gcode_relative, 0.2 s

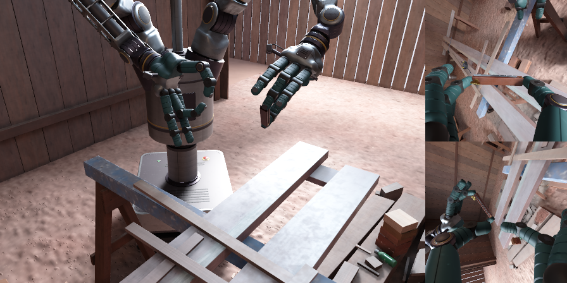R 677 91 995, 61 71 -34, -2 -42 -91, 22, tips 0 -27 208, 37 164 207, 0 24 211, -37 164 207. L 784 263 1001, 44 -62 -65, -72 19 -67, 133, tips 0 86 232, 37 -124 232, 0 -75 234, -37 -125 232. Camera 1734 5 1393, -89 9 -45, 9 100 0

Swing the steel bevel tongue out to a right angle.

T1 G91 G1 X5.4 Y34.2 Z6.2 A3.4 B6.1 C-0.6 S21.9
T2 G91 G1 X0.3 Y0.7 Z0.4 A0.0 B0.0 C0.0 S118.3
